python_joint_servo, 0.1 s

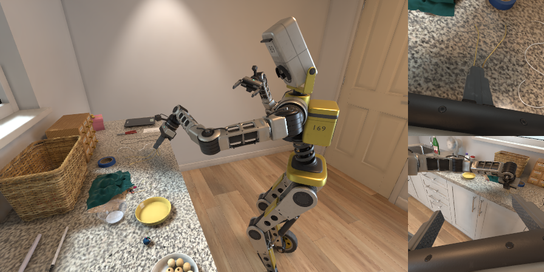R joints 38 46 2 135 -68 72 -27, 320 -108 290, 18 95 -24, 95 -10 30, 110. L joints 74 34 -68 75 -147 93 81, 630 312 68, 44 48 -76, 74 -68 0, 0. Torso joints 407. Camera 12 970 507, 43 -81 -41, -89 -46 -2
right.servo_j([0.656, 0.801, 0.034, 2.351, -1.179, 1.255, -0.478])
right.gripper.move(0.110)
left.servo_j([1.296, 0.585, -1.188, 1.306, -2.561, 1.631, 1.405])
left.gripper.move(0.000)
torso.move(0.407)

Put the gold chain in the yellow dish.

right.servo_j([0.651, 0.801, 0.036, 2.352, -1.180, 1.255, -0.480])
left.servo_j([1.405, 0.619, -1.217, 1.341, -2.478, 1.694, 1.382])
